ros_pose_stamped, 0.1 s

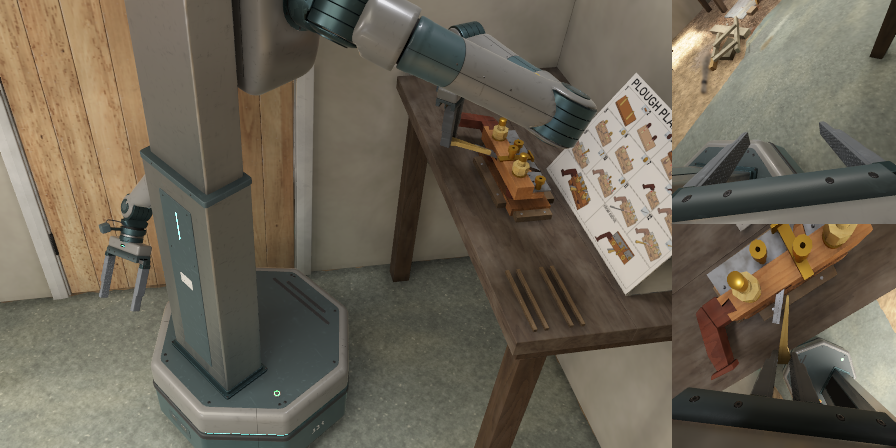R 427 -263 881, 0 0 -100, -97 -26 0, 21. L -256 251 392, -56 -31 -77, -17 95 -26, 128. Base. Camera -753 -1030 1845, 53 51 -67, 71 -70 3
right_pose: {position: {x: 0.4270, y: -0.2635, z: 0.8805}, orientation: {x: 0.792, y: -0.610, z: 0.000, w: 0.001}}
right_gripper: {position: 0.0213}
left_pose: {position: {x: -0.2558, y: 0.2510, z: 0.3918}, orientation: {x: 0.042, y: -0.940, z: 0.150, w: 0.303}}
left_gripper: {position: 0.1280}
base: {forward: 0.0000, left: 0.0000, turn_left: 0.000}

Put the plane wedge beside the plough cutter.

right_pose: {position: {x: 0.4269, y: -0.2631, z: 0.8724}, orientation: {x: 0.793, y: -0.610, z: 0.002, w: 0.000}}
right_gripper: {position: 0.0000}
left_pose: {position: {x: -0.2561, y: 0.2513, z: 0.3918}, orientation: {x: 0.042, y: -0.940, z: 0.151, w: 0.303}}
base: {forward: -0.0002, left: 0.0000, turn_left: 0.000}
